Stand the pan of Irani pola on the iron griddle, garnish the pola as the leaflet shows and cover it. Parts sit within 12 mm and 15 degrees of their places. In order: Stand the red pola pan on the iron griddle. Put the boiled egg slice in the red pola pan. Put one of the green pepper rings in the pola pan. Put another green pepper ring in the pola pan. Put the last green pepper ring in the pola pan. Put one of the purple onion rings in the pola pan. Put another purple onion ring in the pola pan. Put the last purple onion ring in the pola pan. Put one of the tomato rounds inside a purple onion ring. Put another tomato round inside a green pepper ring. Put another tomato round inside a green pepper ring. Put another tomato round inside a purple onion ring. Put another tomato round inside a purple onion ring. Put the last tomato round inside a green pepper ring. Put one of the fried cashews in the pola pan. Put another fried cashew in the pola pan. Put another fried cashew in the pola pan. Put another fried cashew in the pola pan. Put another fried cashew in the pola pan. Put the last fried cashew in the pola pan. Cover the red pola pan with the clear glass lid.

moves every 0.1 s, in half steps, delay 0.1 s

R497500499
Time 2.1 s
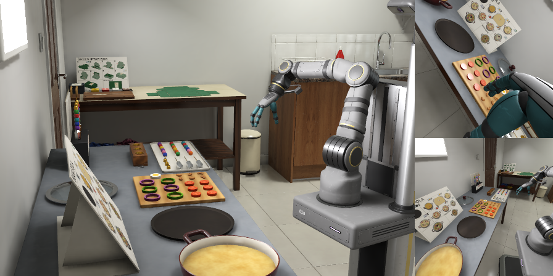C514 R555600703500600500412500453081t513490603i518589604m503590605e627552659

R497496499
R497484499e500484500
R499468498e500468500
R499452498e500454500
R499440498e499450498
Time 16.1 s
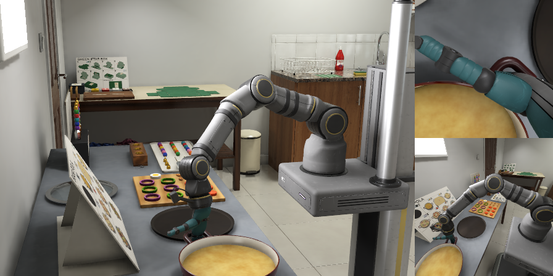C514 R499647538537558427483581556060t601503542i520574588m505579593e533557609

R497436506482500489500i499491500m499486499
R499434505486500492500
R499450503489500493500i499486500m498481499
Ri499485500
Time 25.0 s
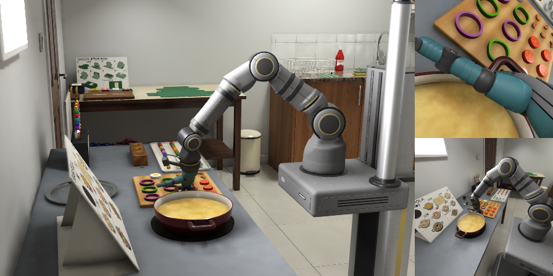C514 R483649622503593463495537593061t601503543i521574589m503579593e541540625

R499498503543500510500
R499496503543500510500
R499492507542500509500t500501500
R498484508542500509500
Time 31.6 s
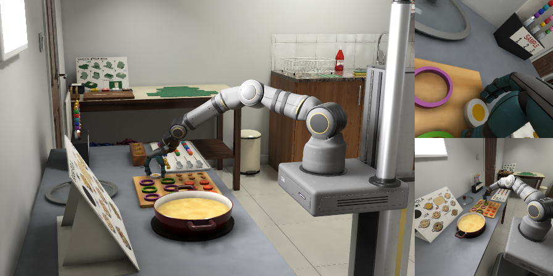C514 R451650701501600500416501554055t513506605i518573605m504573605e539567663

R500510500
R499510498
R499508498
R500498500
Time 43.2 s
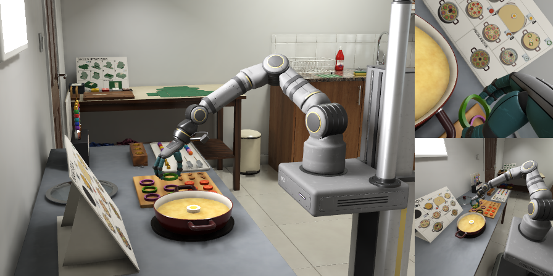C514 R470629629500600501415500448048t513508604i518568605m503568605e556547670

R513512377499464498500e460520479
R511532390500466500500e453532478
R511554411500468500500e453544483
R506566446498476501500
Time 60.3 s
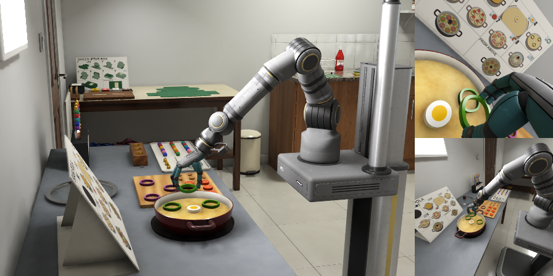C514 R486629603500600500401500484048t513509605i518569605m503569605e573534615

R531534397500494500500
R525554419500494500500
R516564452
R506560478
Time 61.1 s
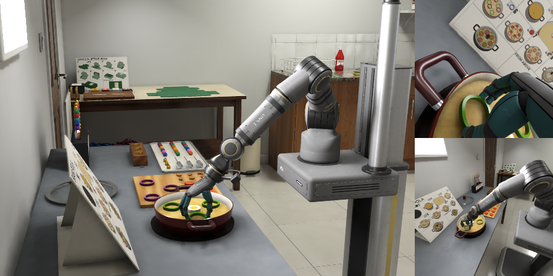C514 R492643584500600500402500480048t513509605i518569605m503569605e574543605

hold
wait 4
R498502501t500506500i500497500m500498500
Rt501500500i500499500m500499500
R498502501t500499500i500501500m500501500
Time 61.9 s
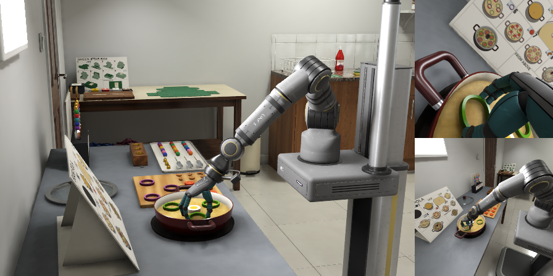C514 R492643584500600500402500480048t512508605i518569605m503569605e574543605

Rt500499500i500502500m500502500
Rt500499500i500503500m500503500
R499494503t500498500i500503500m500503500
R498466504t500494500i500506500m500506500
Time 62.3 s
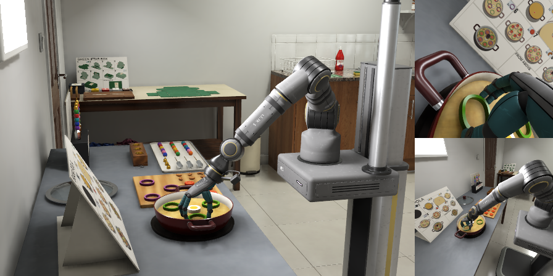C514 R492643584500600500402500480053t513506605i518572605m503572605e574544605

R496436509500502500500t500495500
R482426538500504500500m500504500
R467436572500508500500t500499500
R452460601500510500500
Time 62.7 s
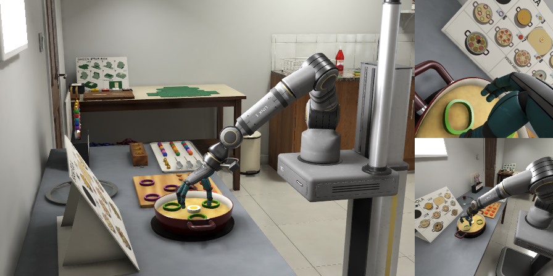C514 R490632590500600500402500482063t513501605i518577606m503577605e578540607

R444480612500510500500
R444494617500510500500
R444498617500510500500
R444498617500510500500e439490555
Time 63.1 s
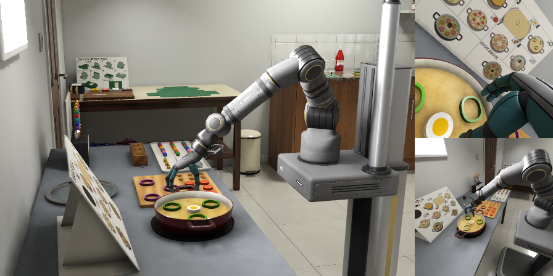C514 R480629610500600500401500488063t513501605i518577606m503577605e568536615

R444498617500510500500e442498551
R444500617500510500500
R444500617501510502500
R443500615501510502500
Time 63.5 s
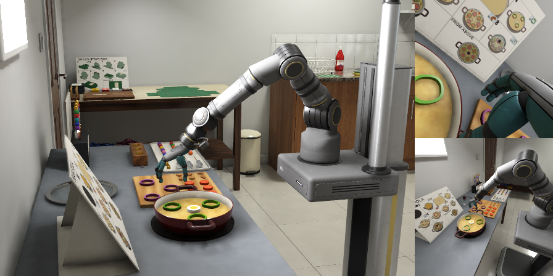C514 R470629631500600500400500494063t513501605i518577606m503577605e558537624

R443498615500510500500
R444498617500510500500
R444500617500510500500
R444500617499510503500
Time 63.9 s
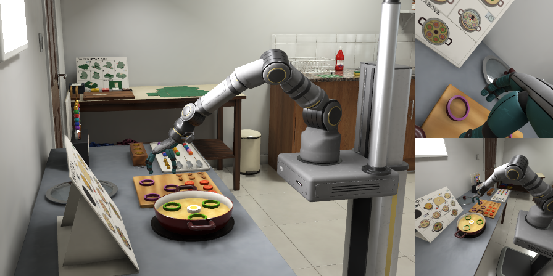C514 R460629652501600500400501501063t513501605i518577606m503577605e548542631

R444502617499510503500
R445510614501510502500
R448524610500510500500
R455552595500510500500
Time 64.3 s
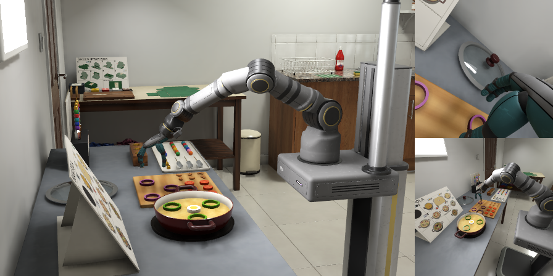C514 R450631673500600500400501507063t513501605i518577606m503577605e538552640

R463574576501510502500
R477582548501510502500
R488570523
R497544506499504503500
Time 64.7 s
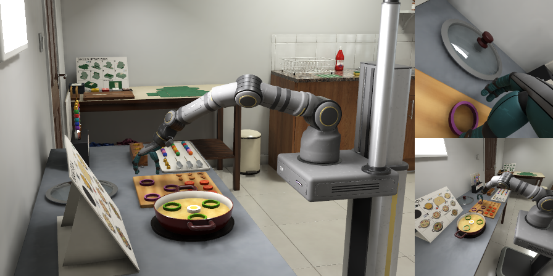C514 R445643683501600500401501512063t513501605i518577606m503577605e533562647

hold
R500504500
hold
hold
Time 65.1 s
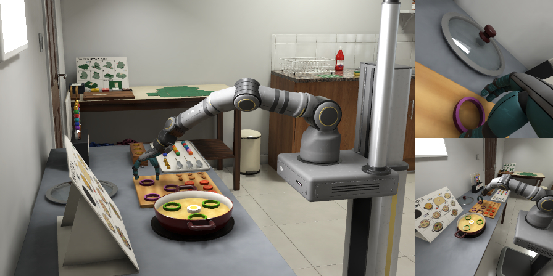C514 R445647684500600500401500513063t513501605i518577606m503577605e532565648

hold
hold
R501498497
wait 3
R501514502502500499500t500502500i500498500m500497500
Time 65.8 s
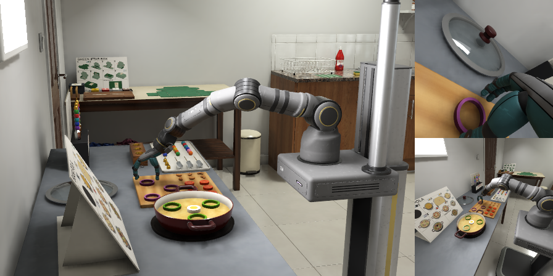C514 R445647683500600500401500513063t513501605i518577606m503577605e532565648

R501526502502502499500t500504500i500496500m500495500
R500524500t500504500i500496500
R500512500t500504500i500496500m500495500
Rt500504500i500496500m500495500
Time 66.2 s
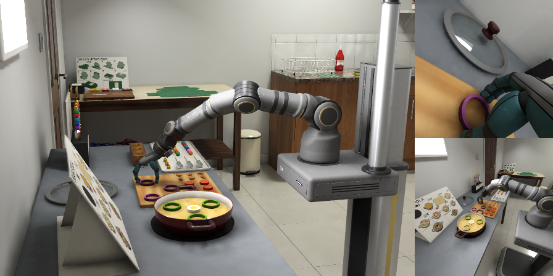C514 R445650683500600500401500514055t513505605i518573605m503572605e531567648

Rt500504500i500496500m500495500
Rt500504500i500496500m500495500
Rt500499500i500495500m500500499
Rt500503500i500498500m500499500
R500494500t500508500i500497500m500498500
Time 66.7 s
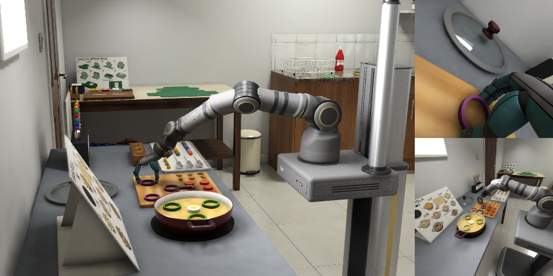C514 R445650683500600500401500514051t513505605i518569606m503569605e531567648

R500468500500498500500t500514499i500495499m500496499
R502436496500496500500t500512499
R511410482500494500500t501512499i500493499m500495499
R523402464500492500500m500494499
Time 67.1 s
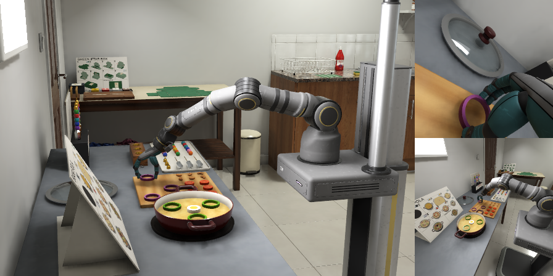C514 R445641682500600500401500512048t513508605i518569605m503569605e533561646

R538416442500490500500
R551440420499490498500t500511499i499493500
R559468406499490498500
R564488399499490498500e557436458
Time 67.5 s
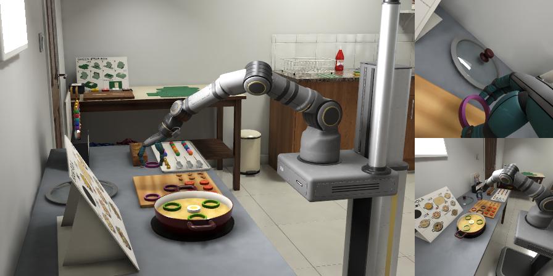C514 R452630672499600500400499507048t513508605i518569605m503568605e539550640

R565498396499490498500
R565500396501490497500
R565500396501490497500
R565500396502490499500
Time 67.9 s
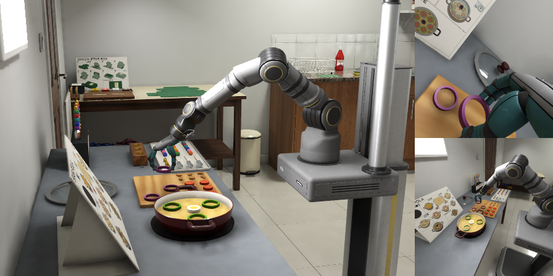C514 R464629653500600500400500501048t513508604i518569605m503568605e549540633

R566500398500490500500
R566502398499490498500
R564506399499490498500
R562514403499490498500
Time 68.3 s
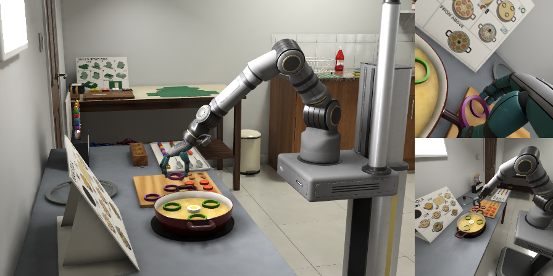C514 R475629634500600501400500494048t513508604i518569605m503568605e560533628

R553534415499490498500e521496481
R542554432499490498500e509520458
R527566459
R512562481
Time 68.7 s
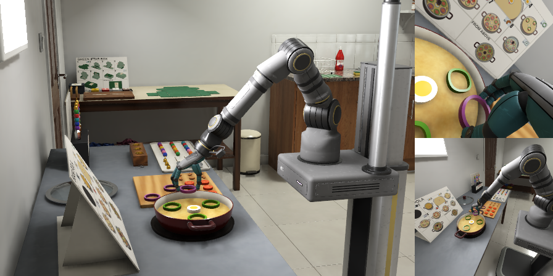C514 R485637618500600500401501488048t513508604i518569605m503568605e565534621

R502542496
hold
hold
hold
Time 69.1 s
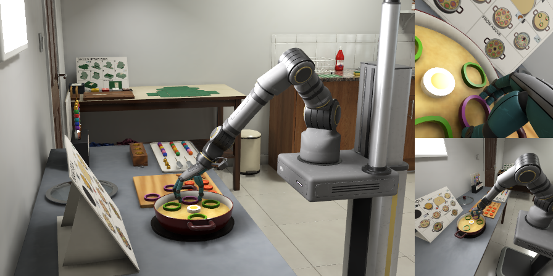C514 R486643618500600500401500488048t513508604i518569605m503568605e564539615

hold
hold
R499500503
hold
Rt499511499m501495499
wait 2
R498502501t500507500i500496500m500497500
Rt500501500i500499500m500499500
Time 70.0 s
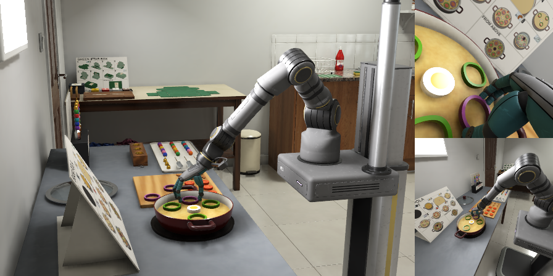C514 R486643618500600500401500488048t512508604i518569605m503568605e564539615

R498502501t501499500i500501500m500501500
Rt501499500i500502500m500502500
Rt501499500i500502500m500502500
R499494503t500498500i500503500m500503500
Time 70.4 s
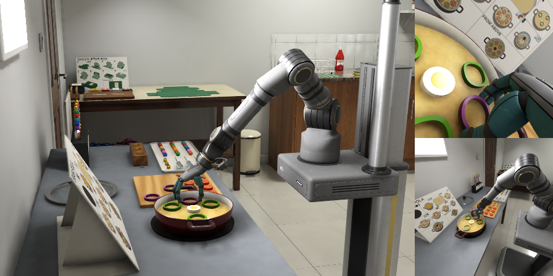C514 R485643618500600500401500488051t513506604i518570605m503569605e564539615

R499466503500502500500t500494500i500506500m500507500
R497438511500504500500t500495500
R484424541500510500500t500497500e502434596
R472434580501514502500
